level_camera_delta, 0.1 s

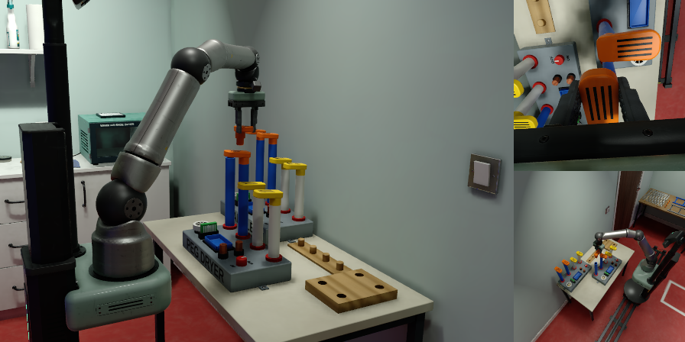R -30 245 1691, 0 100 0, -90 0 -44, 39. Base. Camera 662, 0 22 98, 100 -2 0

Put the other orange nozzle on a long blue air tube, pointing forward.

R452508522500518500491 B500500500
